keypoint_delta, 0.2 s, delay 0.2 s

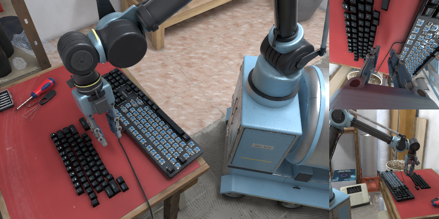R -154 680 442, 14 97 -19, 80 0 59, 32. Camera 763, 1 79 61, 100 -1 0

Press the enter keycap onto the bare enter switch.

R405513537510494482512494479
